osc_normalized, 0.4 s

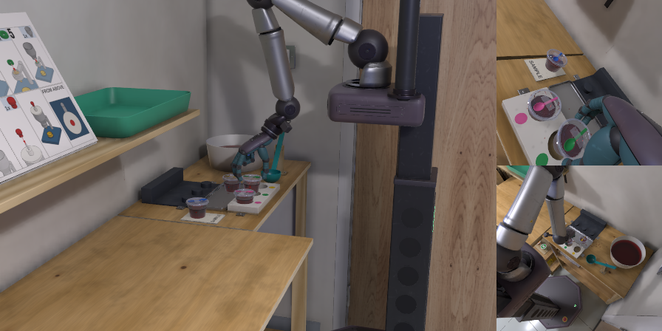R 390 68 76, 0 0 -100, 89 46 0, 60, tips 15 9 125, 24 84 126, 6 84 125, -11 42 57, -22 41 52. Base. Camera -175 1931 644, 29 -92 -26, -96 -30 0

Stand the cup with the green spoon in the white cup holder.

[-0.008, 0.000, -0.103, 0.000, 0.000, 0.000, 0.06, 0.000, 0.000, 0.000, 0.000, 0.000, 0.000, 0.000, 0.000, 0.000, 0.000, 0.000, 0.000, 0.000, 0.000, 0.000, 0.000, 0.000, 0.000]
